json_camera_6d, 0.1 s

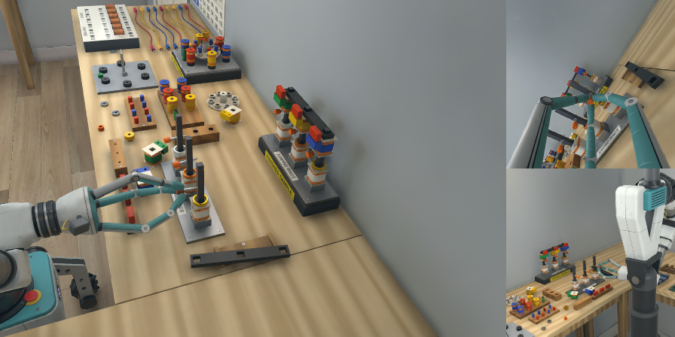R -138 43 742, 92 -19 35, -9 75 65, 8, tips 0 -10 199, 9 5 199, -10 6 199. Base. Camera 630, 8 -76 -65
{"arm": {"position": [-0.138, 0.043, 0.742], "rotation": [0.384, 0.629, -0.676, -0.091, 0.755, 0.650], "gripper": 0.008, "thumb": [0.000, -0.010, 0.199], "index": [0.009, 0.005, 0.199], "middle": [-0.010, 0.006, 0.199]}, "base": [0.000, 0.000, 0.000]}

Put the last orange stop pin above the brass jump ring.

{"arm": {"position": [-0.132, 0.041, 0.744], "rotation": [0.383, 0.629, -0.677, -0.091, 0.755, 0.650], "gripper": 0.000, "thumb": [0.000, -0.005, 0.197], "index": [0.002, 0.002, 0.197], "middle": [-0.003, 0.002, 0.196]}, "base": [0.000, 0.000, 0.000]}
